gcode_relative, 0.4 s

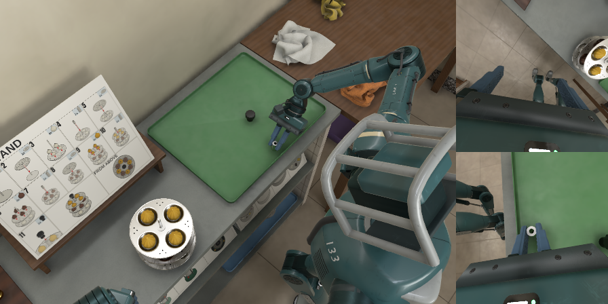R 315 -396 34, 25 57 -78, 93 -38 2, 17. L 495 308 303, 0 0 -100, 0 -100 0, 110. Base. Camera 232 401 1292, 15 -49 -86, -96 -28 -1

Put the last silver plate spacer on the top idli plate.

T1 G91 G1 X18.2 Y31.7 Z66.4 A0.0 B0.0 C0.0 S0.3
